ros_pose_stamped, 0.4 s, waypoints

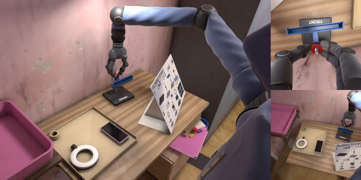R 873 -364 170, 0 0 -100, 29 96 0, 23, tips 0 -24 176, 15 21 178, -15 23 178. Base. Camera 120 462 851, 48 -66 -58, -77 -63 8
pose: {position: {x: 0.8730, y: -0.3644, z: 0.1699}, orientation: {x: 0.146, y: 0.989, z: -0.001, w: 0.001}}
gripper: {position: 0.0234}
thumb: {thumb_x: 0.0000, thumb_y: -0.0240, thumb_z: 0.1761}
index: {index_x: 0.0152, index_y: 0.0211, index_z: 0.1775}
middle: {middle_x: -0.0152, middle_y: 0.0227, middle_z: 0.1780}
base: {forward: 0.0000, left: 0.0000, turn_left: 0.000}

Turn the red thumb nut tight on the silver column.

pose: {position: {x: 0.8717, y: -0.3624, z: 0.1703}, orientation: {x: 0.516, y: 0.856, z: -0.001, w: 0.000}}
gripper: {position: 0.0087}
thumb: {thumb_x: 0.0000, thumb_y: -0.0134, thumb_z: 0.1725}
index: {index_x: 0.0152, index_y: 0.0137, index_z: 0.1747}
middle: {middle_x: -0.0152, middle_y: 0.0138, middle_z: 0.1750}
base: {forward: 0.0000, left: 0.0001, turn_left: 0.001}
